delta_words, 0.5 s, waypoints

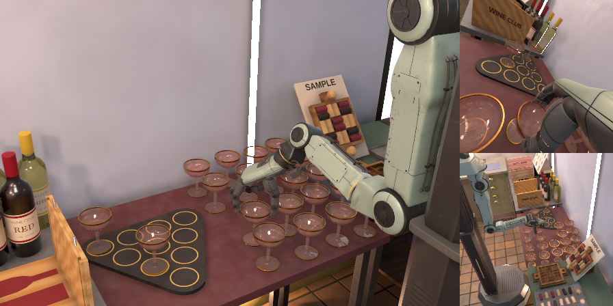R 86 789 1222, 0 100 0, -97 0 25, 78, tips 20 8 149, 31 105 150, 8 105 150, -13 49 75. Base. Camera 1638, 1 45 89, 100 -2 0

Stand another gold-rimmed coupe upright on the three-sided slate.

R left 21 up 29 away 11 ccw 2 close 15t501514500i500492500m500492500r500501495
